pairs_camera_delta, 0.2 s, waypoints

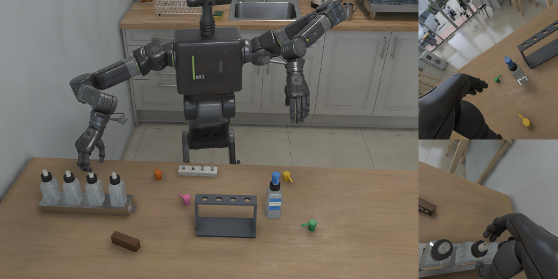R -407 88 1531, 3 82 57, -57 48 -67, 45, tips 15 17 124, 24 77 125, 7 77 126, -10 41 65, -21 39 59. L 298 -102 1573, 2 82 58, -7 -57 82, 96, tips 15 12 123, 21 -106 124, 4 -106 125, -13 -107 122, -28 -104 102. Base. Camera 2014, -2 -82 -57

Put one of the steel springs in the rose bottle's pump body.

R: position x=+87 y=-24 z=+44 rotation rx=+0.4 ry=-8.2 rz=-5.5 grip=-1 thumb thumb_x=-1 thumb_y=-1 thumb_z=+0 index index_x=+0 index_y=+1 index_z=+0 middle middle_x=+0 middle_y=+1 middle_z=+0 ring ring_x=+0 ring_y=+0 ring_z=+1 little little_x=+0 little_y=+0 little_z=+0 | L: position x=+0 y=+0 z=+0 | base forward=+0 left=+0 turn_left=-0.1
